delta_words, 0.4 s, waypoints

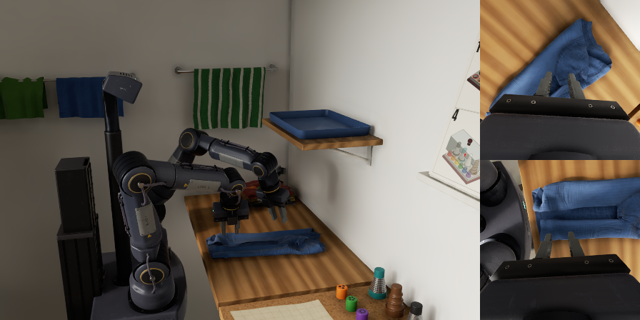R -39 629 1363, -4 91 42, 99 -3 15, 32. L 132 627 1464, 25 94 23, 76 -5 -64, 33. Base. Camera 729, 0 27 96, 100 1 0

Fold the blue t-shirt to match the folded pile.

R right 50 up 6 near 33 tipnear 7 cw 1 tipright 2 L left 21 up 2 away 45 tipnear 2 cw 22 tipleft 7 B500500500
